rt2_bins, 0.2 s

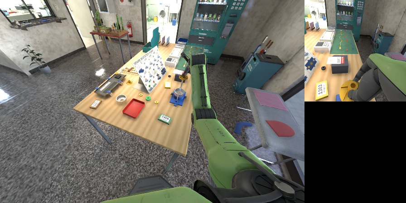R 723 -334 241, 36 25 -90, 57 -82 0, 9, tips 15 30 124, 15 62 125, 7 45 63, -10 43 56. Base. Head -8 48. Camera 128 -12 653, 66 -9 -74, -14 -99 0

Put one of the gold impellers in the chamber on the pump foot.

0 128 128 126 130 126 126 255 128 128 128 128 128 128 128 128 128 128 128 128 128 128 128 128 128
